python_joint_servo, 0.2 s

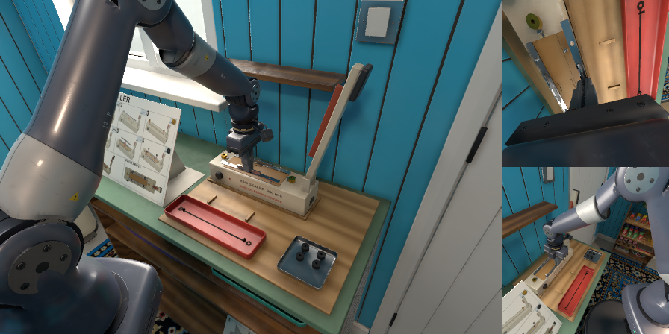R joints 32 50 79 0 51 90, 486 -269 125, 0 0 -100, -84 54 0, 3. Torso joints 584. Base. Camera -168 -311 600, 81 4 -59, 1 -100 -6
arm.servo_j([0.565, 0.873, 1.372, 0.004, 0.896, 1.577])
arm.gripper.move(0.003)
torso.move(0.584)
base.move(0.000, 0.000, 0.000)

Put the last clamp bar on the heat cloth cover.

arm.servo_j([0.553, 0.910, 1.307, 0.004, 0.921, 1.588])
arm.gripper.move(0.000)
